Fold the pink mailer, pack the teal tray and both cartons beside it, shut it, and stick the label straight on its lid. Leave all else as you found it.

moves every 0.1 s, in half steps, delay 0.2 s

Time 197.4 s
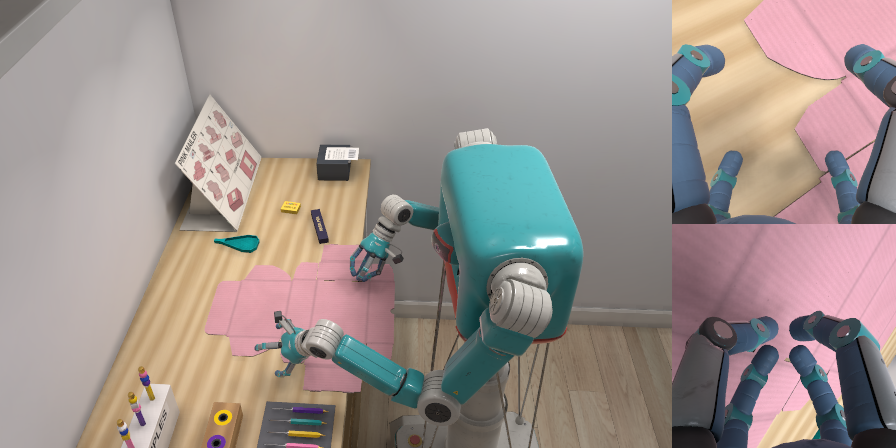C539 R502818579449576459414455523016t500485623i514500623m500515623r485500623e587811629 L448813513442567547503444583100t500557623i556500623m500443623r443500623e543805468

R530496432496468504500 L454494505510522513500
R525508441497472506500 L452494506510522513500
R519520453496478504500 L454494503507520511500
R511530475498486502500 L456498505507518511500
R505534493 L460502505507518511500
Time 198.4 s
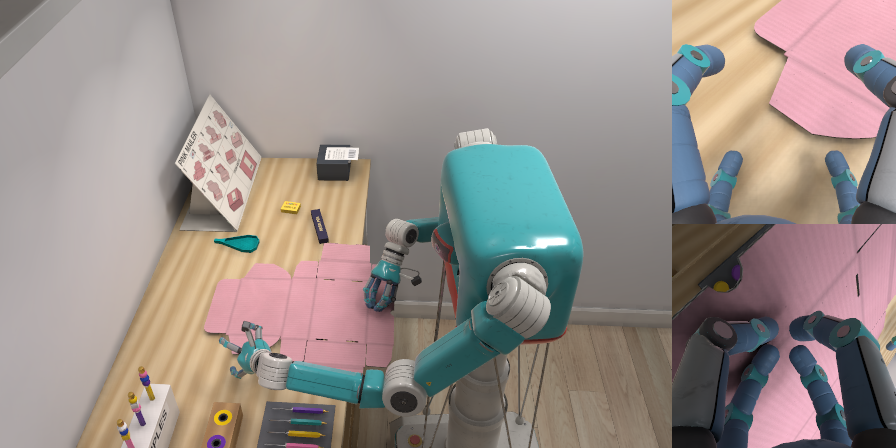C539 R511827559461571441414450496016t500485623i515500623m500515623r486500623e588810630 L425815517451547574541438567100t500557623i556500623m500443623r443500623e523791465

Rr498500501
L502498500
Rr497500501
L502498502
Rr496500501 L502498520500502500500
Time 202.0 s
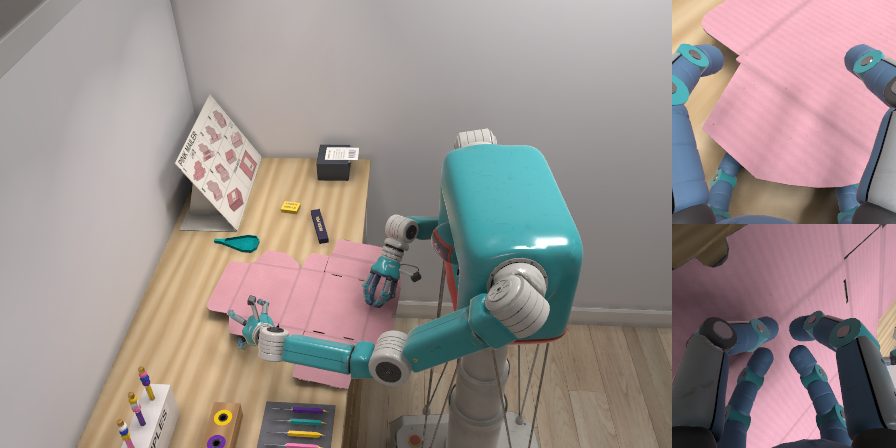C539 R510822559460570441414449498016t500485623i515500623m500515623r480500626e587811629 L428819543460547579548438562100t500557623i557500623m500443623r443500623e518784480

R450490506489530511500r502500499
R450490504489530511500
R450490504491530511500
R450492504491530511500
R456496505491528511500 Lr500500501
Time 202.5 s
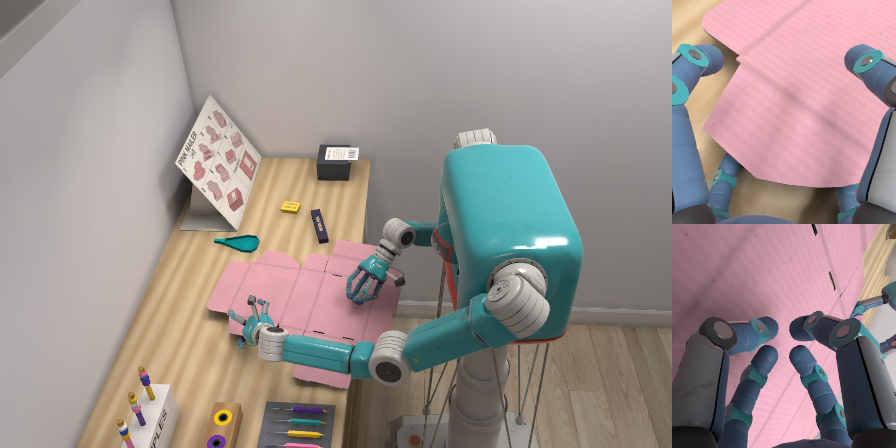C539 R496819560438559449423442526016t500485623i515500623m500515623r485500623e590812619 L428819543460547579548438562100t500557623i557500623m500443623r443500623e518784480

R466506504493522509500
R478516503495514507500
R492524501 Lr501500500
R500522500
R502510500
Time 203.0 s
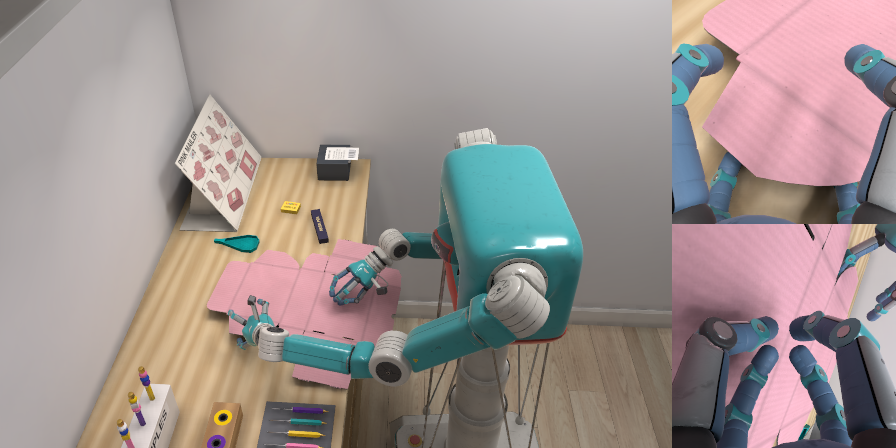C539 R485820561423550460436439546016t500485623i515500623m500515623r485500623e591813607 L428819543460547579548437562100t500557623i557500623m500443623r442500624e518784480

Lr501500500
hold
hold
R502500500
R502506500
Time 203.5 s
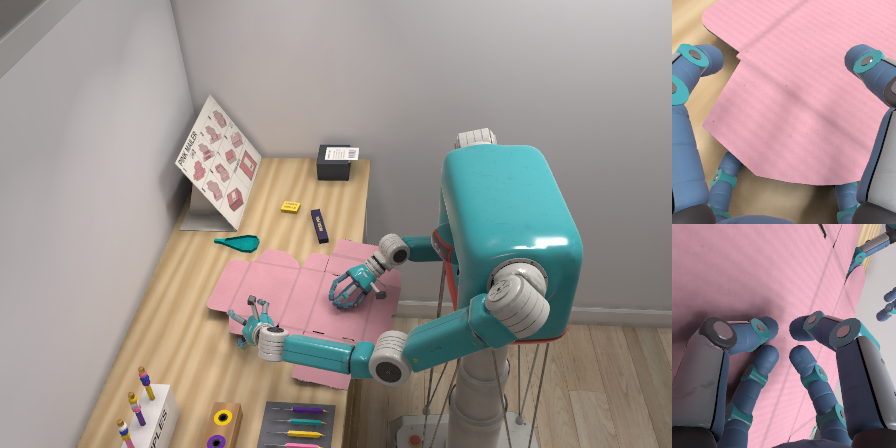C539 R484823561423550460436439547016t500485623i515500623m500515623r485500623e592813608 L428819543460547579548437562100t500557623i557500623m500443623r443500623e518784480

R502510500 Lr501500499
R502512500
R502514500r497500501
R502514498
R502512498r494500502
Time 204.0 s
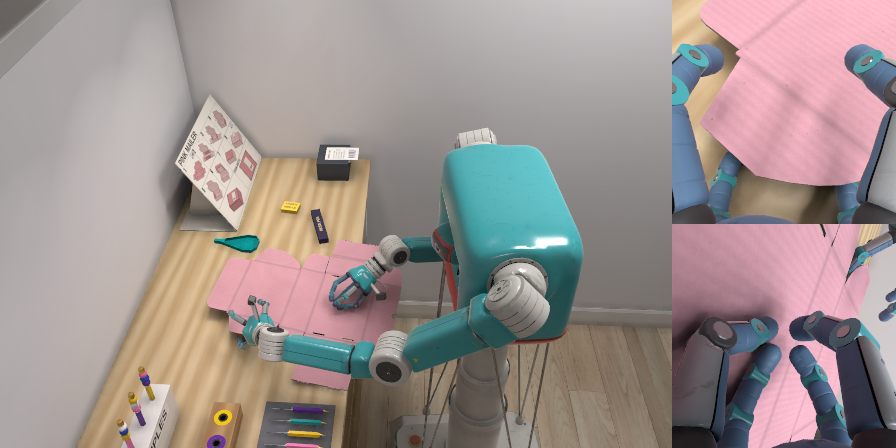C539 R485825562423550461437438547016t500485623i515500623m500515623r488500622e592813608 L428819543460547579548438562100t500557623i557500623m500443623r444500623e518784480

Lr501500501
R502510498r493500503
Rr492500503
Rt500499500r491500503
R502512498r490500504 L501496512500498500500
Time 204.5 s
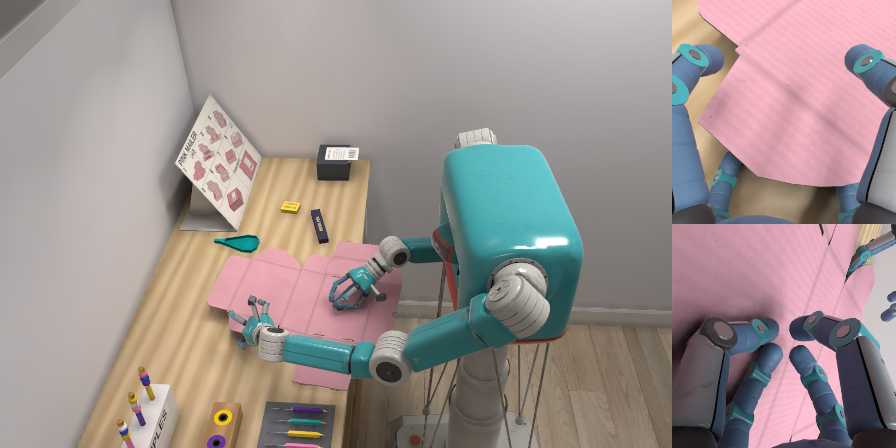C539 R484825562423550461437438547016t500486623i515500623m500515623r489500621e592813608 L428819543460547579548438562100t500557623i557500623m500443623r442500623e518784480

R502516498r489500504 L502496530500496500500
R504516498 L501496546500496498500r503500500
R504518498t500498501r488500504 L502494552500494498500r503500501
L503484546498502502500
Rr487500504 L506464532495516511500
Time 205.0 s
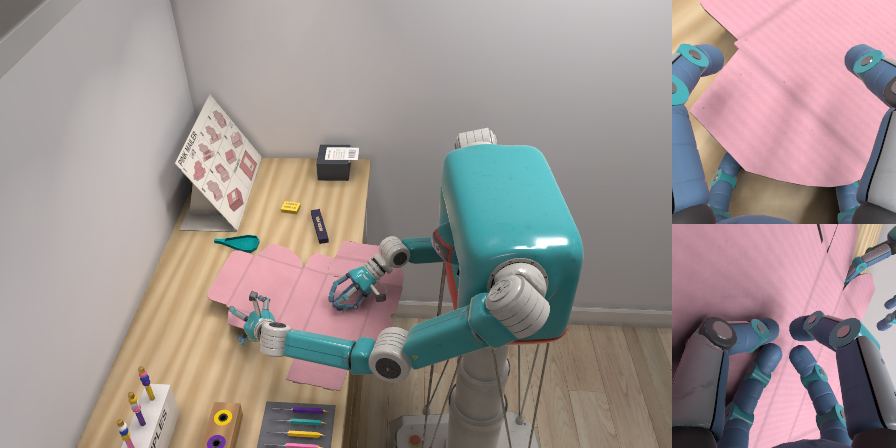C539 R484826562422549461437438546015t500486623i514500623m500515623r489500622e592813608 L428819548458547578548438563100t500557623i557500623m500443623r443500623e517783483

Rr486500504 L508454519490526517500
R501520494r485500505 L515458510488530520500r500500499
Rt500497501 L521464504488532522500
Rr484500505 L522468499489534523500r502500500
R501518494r483500505 L524468497489536523500
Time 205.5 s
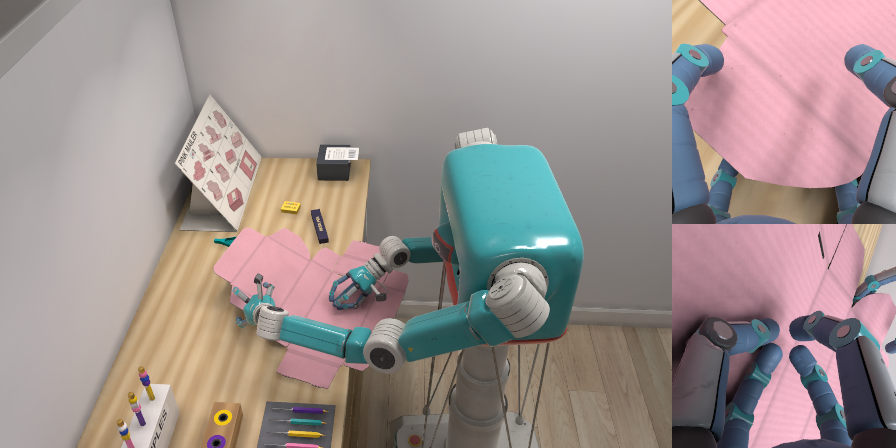C539 R484825562422549461437437546015t500486623i515500623m500515623r489500622e592813608 L430812554465548581565450557100t500557623i557500623m500443623r442500623e515779485

Rt500496502 L524468495489536525500r504500501
Rr482500505 L528472495491536525500r505500501
L529476493491534523500r506500501
R502520496r482500505 L529476491491534525500r507500501
Rr482500505 L533476490491534527500e499504474
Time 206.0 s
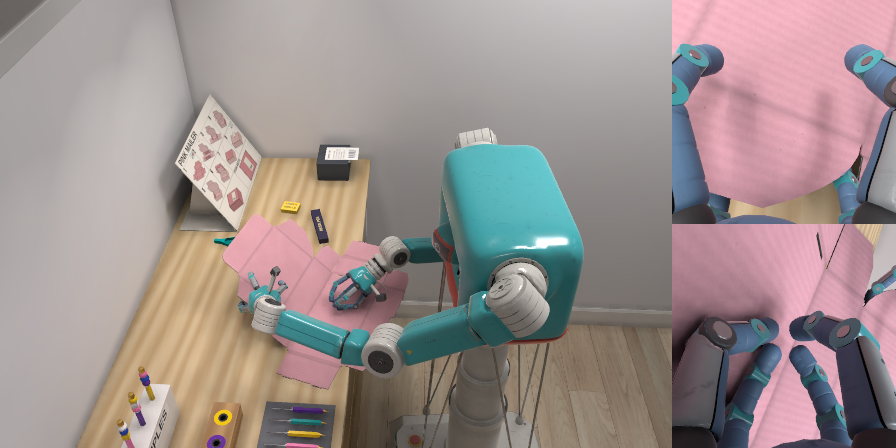C539 R484826562422549461437437546016t500486623i515500623m500515623r488500622e592813608 L437804554481549585591476535100t500557623i557500623m500443623r440500623e514779481

Rr481500505 L537476488491532527500r507500500
L541476487491530529500
L543478489494530531500
Rr481500505 L547482488492528533500r506500500
Rr480500505 L552488484492526535500
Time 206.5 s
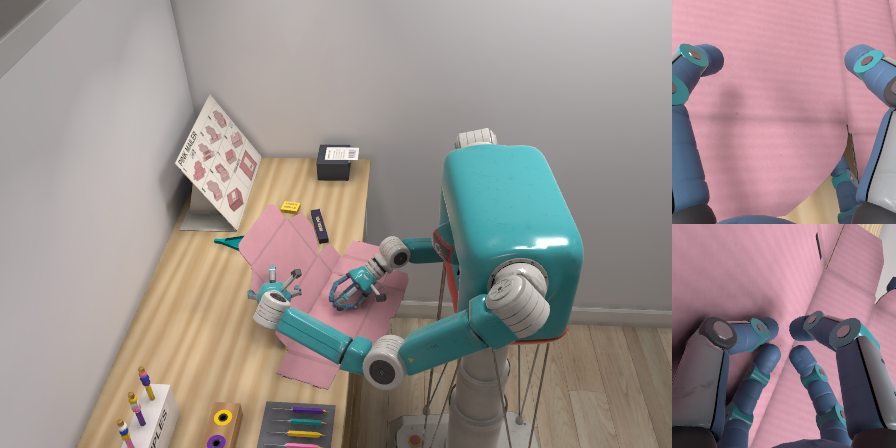C539 R484825562422549461437437546016t500485623i514500623m500515623r487500623e592813608 L447798551493552585600505506101t500557623i557500623m500443623r443500623e515782474

L558492481494526535500r504500501
Rr480500505 L562498481494526535500
Rr480500505 L564504482494528535500m500504500
Rr480500505 L567512486494528535500r498500500
Rr480500505 L565520484494528535500m500508501
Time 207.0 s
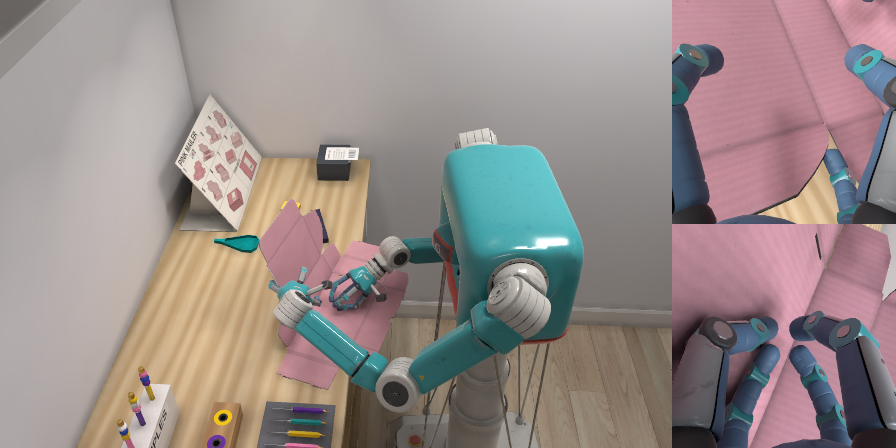C539 R484825562422549461437437546016t500485623i514500623m500515623r486500623e592813608 L461795546494556583591538481105t500557623i557500623m500438622r447500623e522789465

L562530481496528535500m500508502r499500500
L560542479498528536500m500507501
L554546480498528536500m500506501r501500500
Rr480500504 L550550482496528535500m500508501
L543550487496528535500
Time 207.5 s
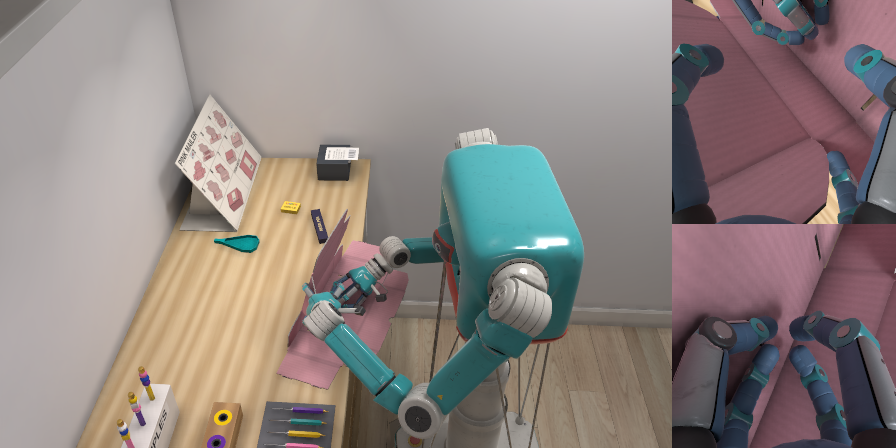C539 R484825562422549461437437546017t500485624i514500623m500515623r486500624e592813608 L478801539494557582565564460103t500557623i557500623m500441623r443500623e534798453

L537550490494530535500m500511502
L531546488494528535500
Rt500498500 L527546491496526533500m500511502
L521536491497522525500
Rm500506502 L516526496m500519503
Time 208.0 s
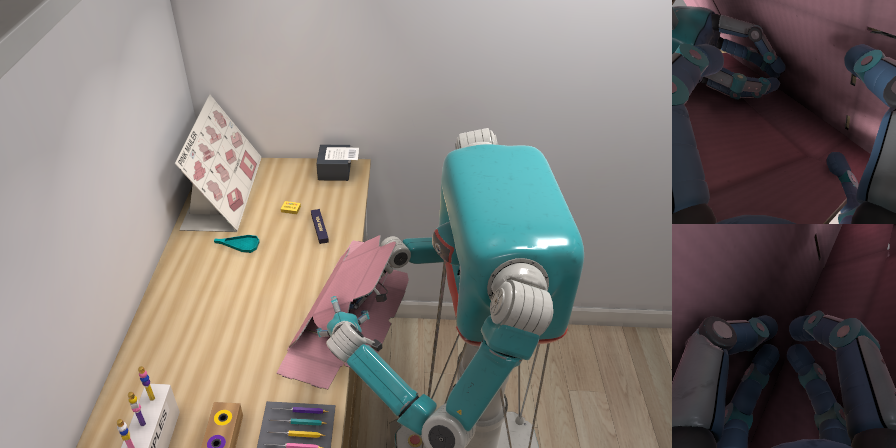C539 R485825562422549461438437546013t500485624i514500623m500511622r486500623e593813608 L489813534494557582528580447104t500557623i557500623m500440622r441500623e545801444

R498520498t500498501m500508503 Lt500500501i498500500m500515504r503500500
Rm500510503 Lt500497501i492500501m500518505r508500501
Rm500511503 L505506505495500495500t500493501i485500501m500524505r515500501
Rm500511503 L493488513498490482500t500488499i479500499m500532504r520500499
Rm500512503 L480472518499482472500t500491499i485500499m500530504r515500499
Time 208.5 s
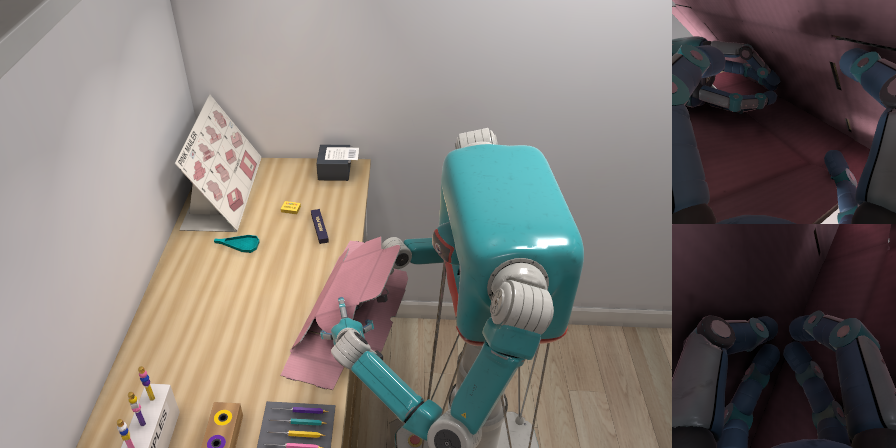C539 R485825561421548461438437546011t500485623i514500623m500509622r486500623e593813608 L491816533494556582516582445112t500553624i555500623m500428620r446500623e547802442

Rr479500505 L470464522498478468500t500509499i513500499m500513501r490500499
R498520500t500499501m500504501 L464462520500476466500t500513500i519500500m500509501r485500500
Rm500497499 L458462517500476466500m500507500r483500499
Rm500494499 L448462502498476468500m500507501r489500499
L438460487500474468500m500503500r499500500e460478521
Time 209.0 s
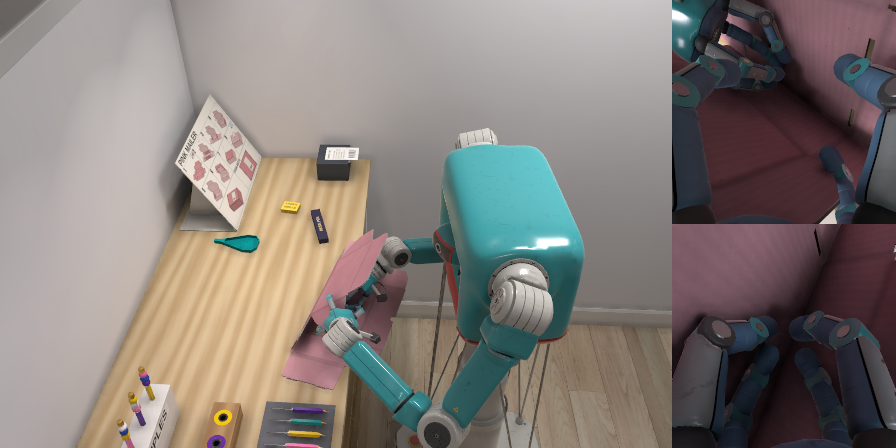C539 R485825561422549461437437546023t500485623i514500623m500521625r486500623e593813608 L486809536496557582545575451098t500553623i549500624m500442623r447500623e541800447

L433462476502474466500m500498500r504500500
L432468470502476466500m500497500
L430478468502478470500m500496500
Rr479500504 L427486464503478473500
L429498462501480478500m500499500
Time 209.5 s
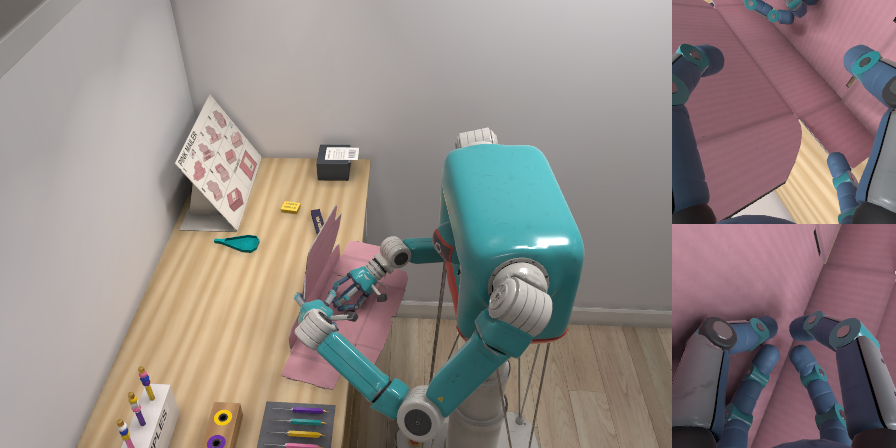C539 R485825561422549461437438546017t500485624i515500623m500515624r486500623e593812608 L471799532496557582576555465098t500556623i556500623m500445623r442500623e529794451

Rt500499500 L429508464500484482500
Rt500500499 L429514464498484484500
Rt500501500 L431516464498484484500
Rr478500505 L437514465498486484500
L444512470498488486500
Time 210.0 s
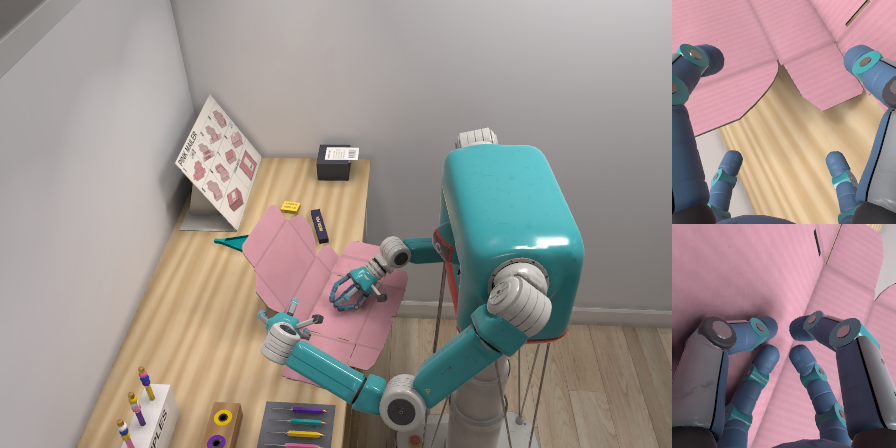C539 R485825561422549461437438546017t500485623i515500623m500515624r486500623e593812608 L452799522494558582591538480100t500556623i556500623m500443623r443500623e520785453

L459508479499492492500
L481504490500496496500
hold
hold
Rr477500506
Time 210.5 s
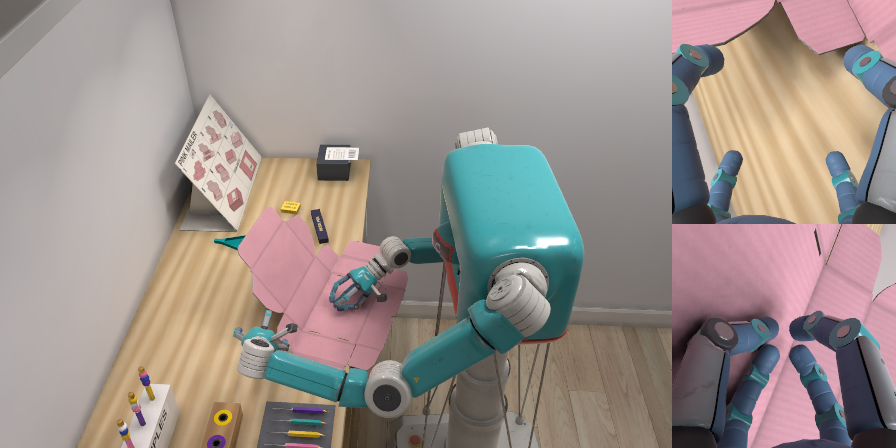C539 R485825561422549461437438546016t500486624i515500623m500515624r486500623e593812608 L440802515493559581595528488100t500556623i556500623m500443623r443500623e513777455

hold
hold
R498520500 L496502502
hold
Rr479500504
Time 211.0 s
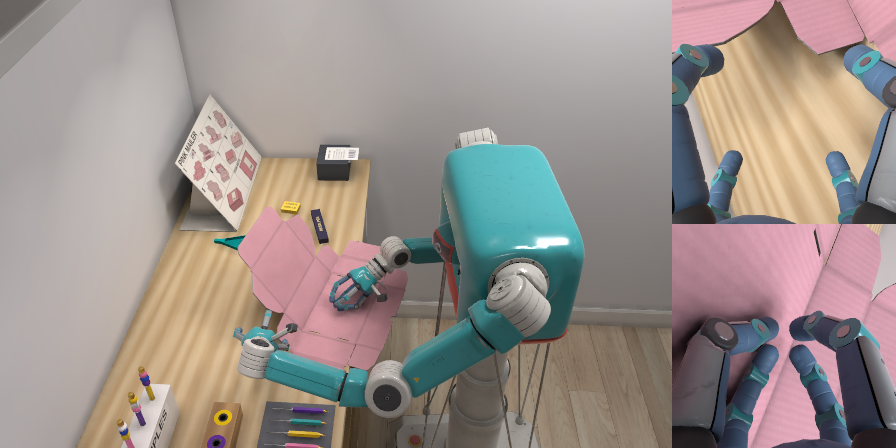C539 R485825561422549461437438546016t500486624i515500623m500515624r485500624e593812608 L440802515493559581595528488100t500556623i556500623m500443623r443500623e513777455

hold
hold
L500502500503486494500t500492500i491500500m500508500r509500501
Rr479500504 L500504502507472487500t500488500i488500500m500511500r513500501
L500508500506468483500i488500500m500511500r513500500
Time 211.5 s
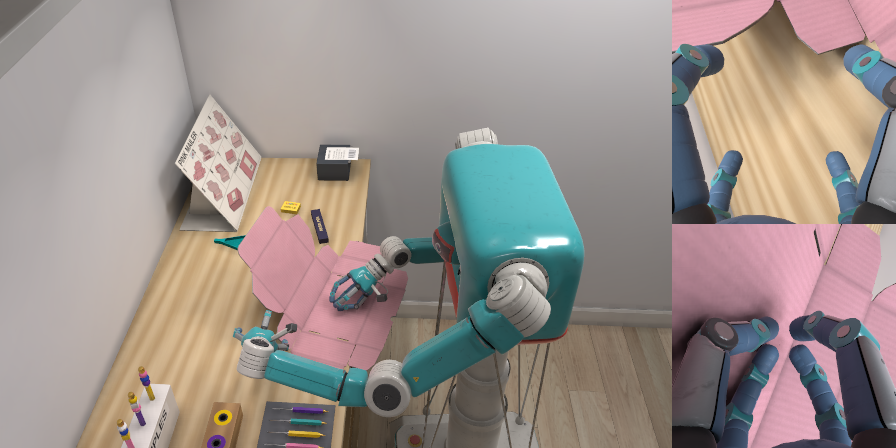C539 R485825561422549461437438546016t500486624i515500623m500515624r485500624e593812608 L440803516493559581595528488100t500556623i556500623m500443623r443500623e513777456

L500506502508470483500t500494500i489500500m500511500r511500500
Rr479500504 L500506502508470485500t500497500i495500500m500505500r505500500
Rr479500504 L500506502508468485500t500496500i495500500m500505500r505500500
L500506502508468483500t500496500m500504500
L498506502506470483500t500496500
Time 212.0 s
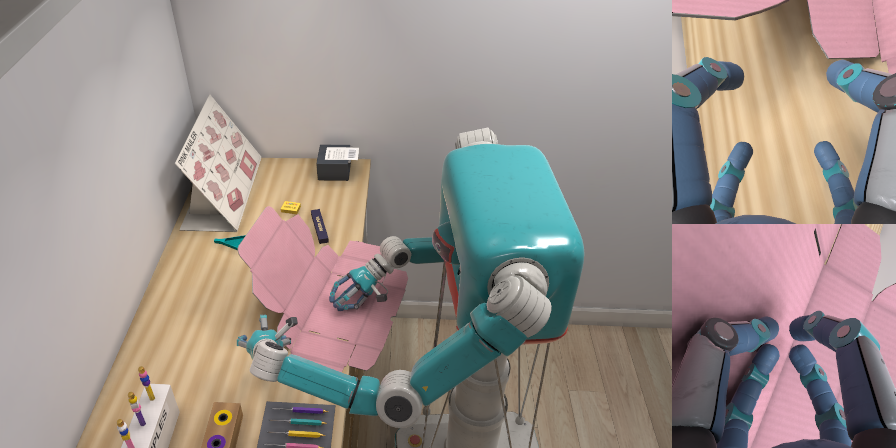C539 R485825561422549461437438546016t500486624i515500623m500515624r486500624e593812608 L440804516478556580598513517074t500544623i542500623m500457623r458500623e520785454

L498506502506470483500t500494499i490500498m500510498r510500498
L500506502508468485500t500498500i499500500m500501500r501500500
L500508502508468483500
L498506504508470483500
L498506504506470485500
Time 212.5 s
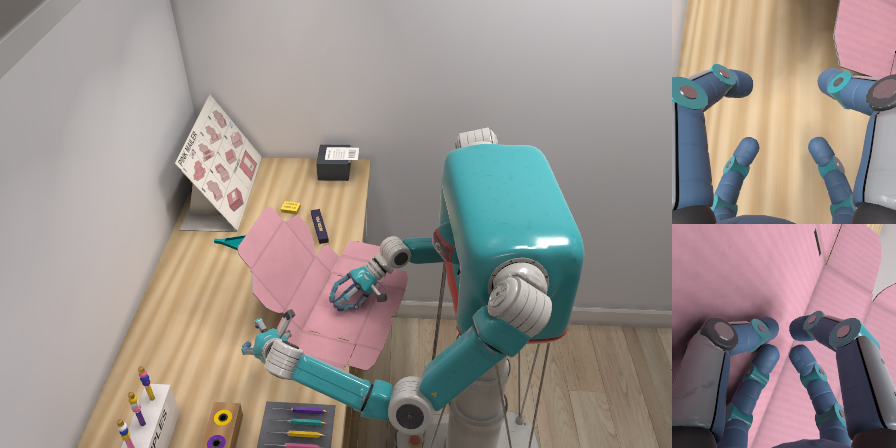C539 R485825561422549461437438546016t500486624i515500623m500515624r486500623e593812608 L440806516464555575589496546060t500538623i535500622m500464623r465500622e526792454

L500506502506468485500
L500506502508468483500
L498506502508468483500
L498504504506470483500
L500504502506468483500
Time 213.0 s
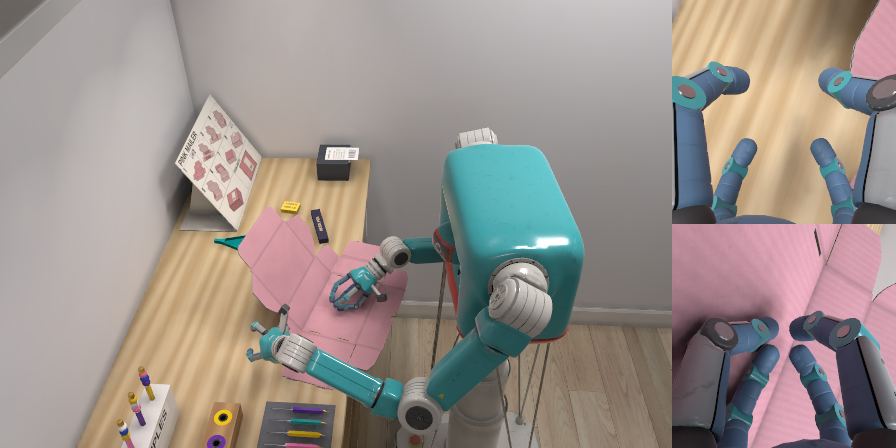C539 R485825561422549461437438546016t500486624i515500623m500515624r486500623e593812608 L440808516451556567569479569064t500539623i538500623m500461623r462500623e531796458

Rr478500504 L500506502508468483500
L498506502508468485500
L498506502506470485500
L498506504506470483500
Rr478500505 L498504504508468483500
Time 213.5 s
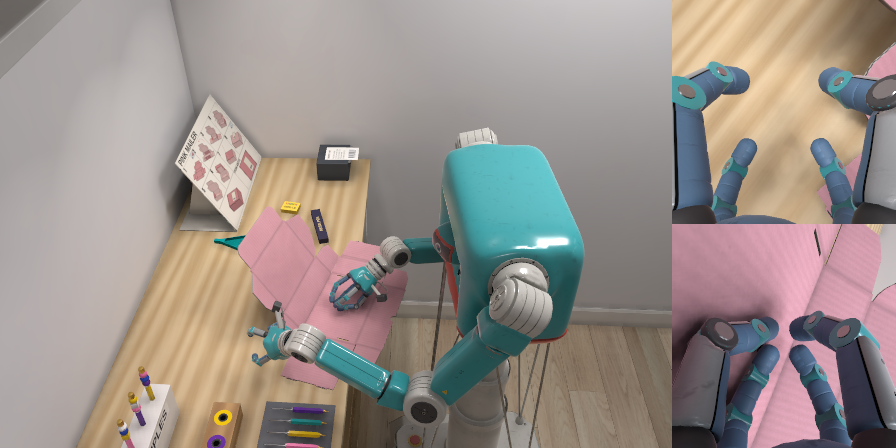C539 R485825561422549461437438546016t500486624i514500623m500515624r486500623e593812608 L439810516442561555542464584064t500539623i538500623m500461623r462500623e535800464

L498504502508468483500
L498506500506468483500
L498506502506470485500
Rr478500505 L500510504506472485500
L500516502505474487500
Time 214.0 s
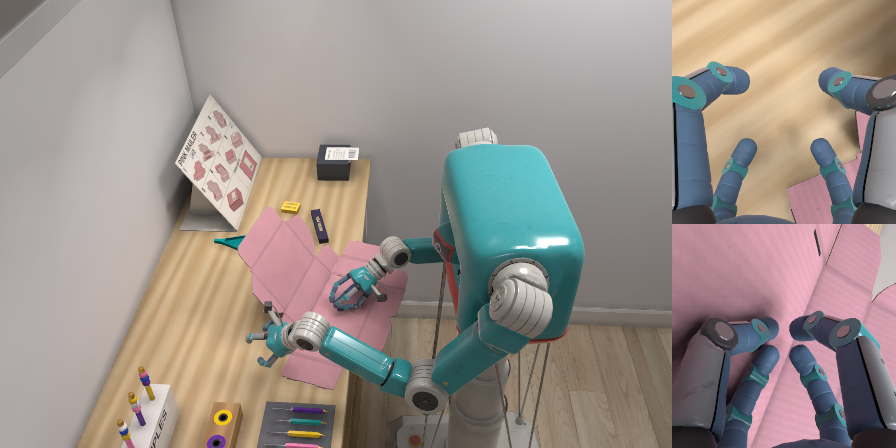C539 R485825561422549461437438546016t500486624i515500623m500515624r486500623e593812608 L439812516438567541509454588064t500539623i538500623m500461623r462500623e536801474

L502528500503484492500
L506540497
L507540495e517512490
L506534497
Rr478500505 L502520500
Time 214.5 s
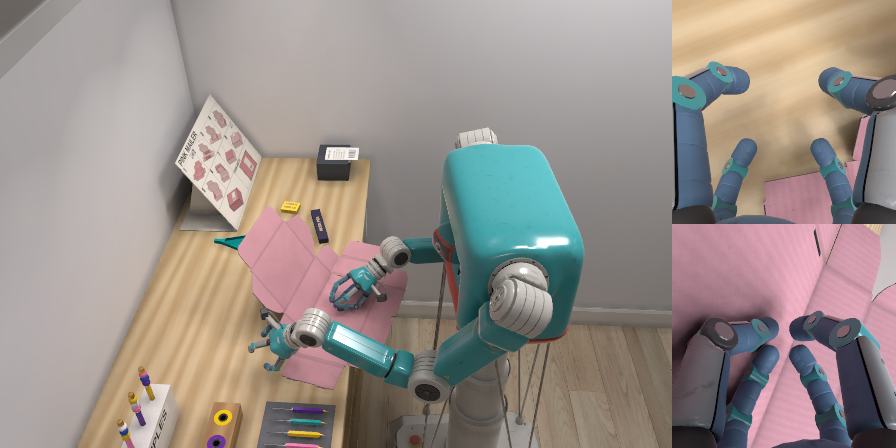C539 R485825561422549461437438546016t500486624i515500623m500515624r486500623e593812608 L441818516438572533488451586064t500539623i538500623m500461623r462500623e539802479

hold
hold
hold
L513498492500496500500
L528498485500492500500
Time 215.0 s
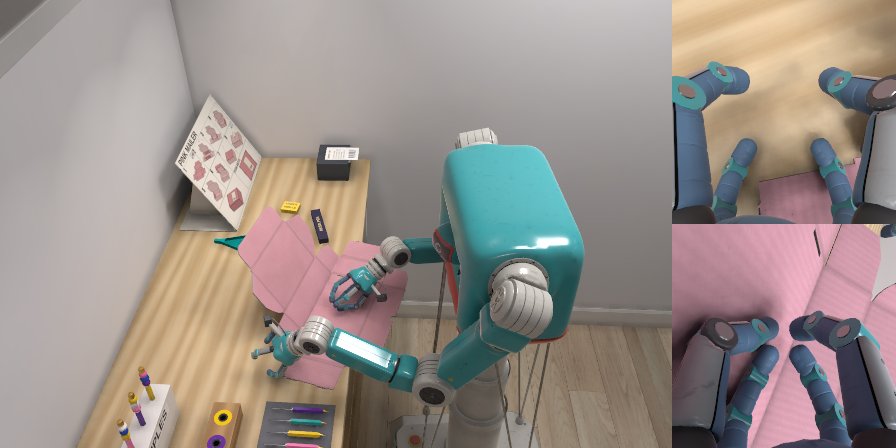C539 R485825561422549461437438546016t500486624i514500623m500515624r486500623e593813608 L442823516438571533489451586064t500539623i538500623m500461623r462500623e541803478

L532500480500488500500
L530500478500484500500
L530500478500484500500
Rr478500506 L530500480500482500500r499500500
L530500480500482500500
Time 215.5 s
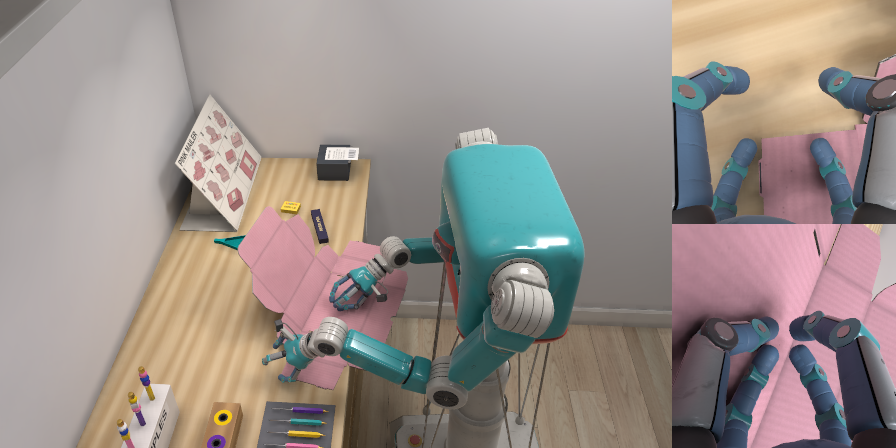C539 R485825561422549461437438546016t500486624i515500623m500515624r485500623e592813608 L449823511435571526480451584064t500539623i538500623m500461623r462500623e549807479

Rr479500505 L530498482500482500500
L518496486500486500500e521506504
L505490491500492498500
L496480496
Rr480500504 L488466501500498500500
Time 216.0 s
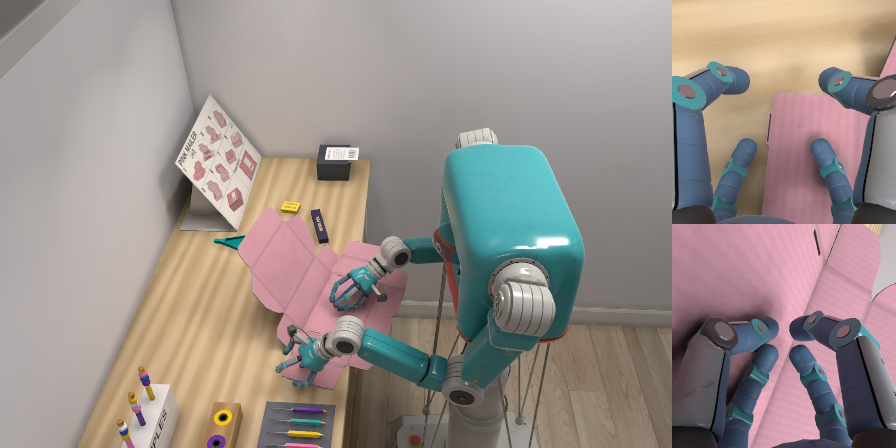C539 R485825561422549461437438546016t500486624i515500623m500515624r485500625e593813608 L457822506432571516467450580064t500539623i538500623m500461623r462500623e558809482

L486454502e468492484
Rr480500503 L486450500e463492474
Rr480500503 L490468499e476494487
Rr480500503
hold
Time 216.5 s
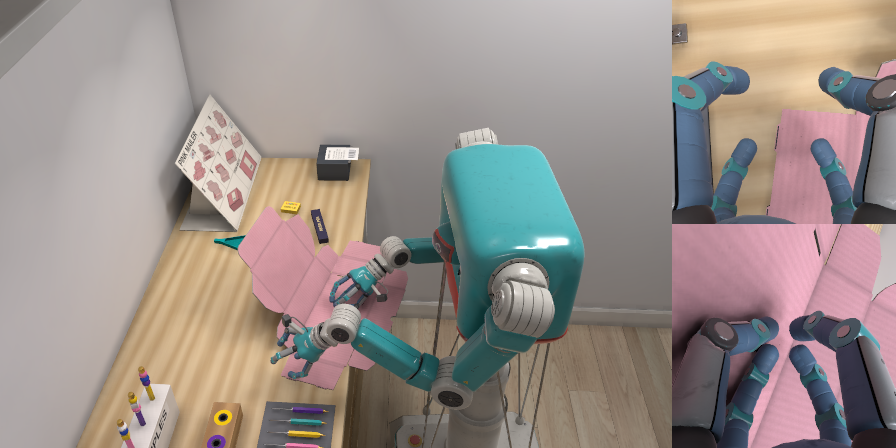C539 R485825561422549461437438546016t500486624i514500623m500515624r486500624e593813608 L454812506432571515466451580064t500539623i538500623m500461623r461500623e552808480

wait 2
R498514500
R498508500
R498506500r479500505
R498506502
R498506504r482500504
